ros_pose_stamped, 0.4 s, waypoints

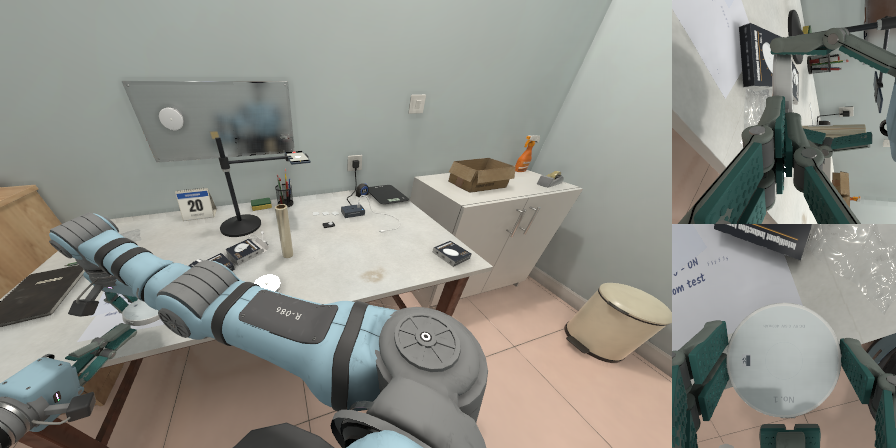R 610 -163 96, 19 -8 -98, -92 -36 -15, 81. L 578 -100 104, 40 -88 -25, -5 -29 96, 0. Camera 63 -78 535, 41 -74 -53, -88 -48 0
right_pose: {position: {x: 0.6096, y: -0.1630, z: 0.0963}, orientation: {x: -0.819, y: 0.564, z: -0.103, w: 0.021}}
right_gripper: {position: 0.0810}
left_pose: {position: {x: 0.5780, y: -0.1000, z: 0.1039}, orientation: {x: 0.784, y: 0.102, z: 0.176, w: 0.586}}
left_gripper: {position: 0.0000}

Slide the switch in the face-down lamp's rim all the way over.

right_pose: {position: {x: 0.6095, y: -0.1632, z: 0.0964}, orientation: {x: -0.819, y: 0.564, z: -0.102, w: 0.022}}
right_gripper: {position: 0.0713}
left_pose: {position: {x: 0.5841, y: -0.1143, z: 0.1007}, orientation: {x: 0.784, y: 0.102, z: 0.177, w: 0.586}}
left_gripper: {position: 0.0010}
